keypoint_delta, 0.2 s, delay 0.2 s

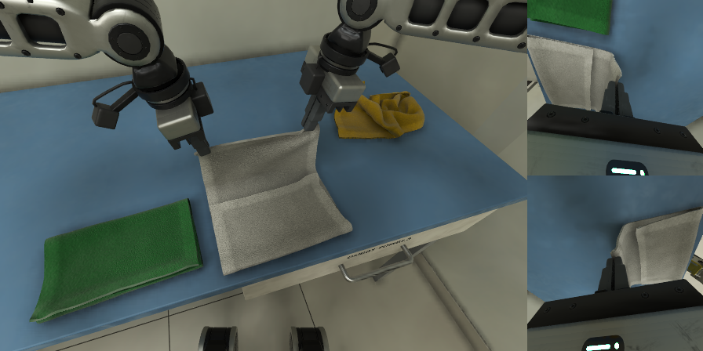R 89 300 366, -20 98 5, 30 11 -95, 2. L -109 302 302, 14 98 15, -30 -10 95, 3. Base. Head 0 52. Camera 1229, 0 79 62, 100 0 0

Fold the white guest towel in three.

R519494446501501492498499500 L518493444502501495499500504 B500500500
